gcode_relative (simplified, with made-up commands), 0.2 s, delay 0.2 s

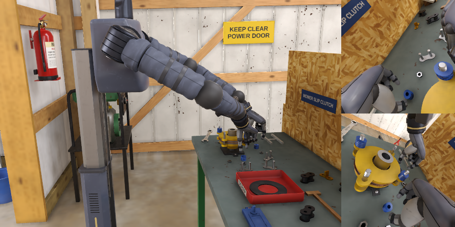R 553 84 64, 0 0 -100, 64 77 0, 24, tips 15 20 125, 15 74 126, 6 43 74, -10 40 66, -22 39 60. L 651 236 64, 1 0 -100, -90 43 -1, 24, tips 15 -20 124, 15 -74 126, 7 -44 74, -10 -40 66, -22 -39 59. Base. Camera 254 -1214 553, -3 97 -24, 100 2 -3

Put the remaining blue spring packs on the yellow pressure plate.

T1 G91 G1 X-0.1 Y1.8 Z-20.7 A0.0 B0.0 C0.0 S15.8
T1 M100 (thumb) 0.0 -0.4 0.8
T1 M100 (index) -0.8 0.4 0.8
T1 M100 (middle) 0.3 0.5 0.1
T1 M100 (ring) 0.1 -0.8 0.3
T1 M100 (little) 0.7 0.0 -0.1
T2 G91 G1 X-0.3 Y-0.4 Z-20.4 A0.0 B0.0 C0.0 S16.5
T2 M100 (thumb) 0.0 0.6 0.0
T2 M100 (index) 0.0 -0.3 0.8
T2 M100 (middle) -1.0 0.0 -0.1
T2 M100 (ring) 0.0 1.0 0.0
T2 M100 (little) 0.8 0.0 -0.1
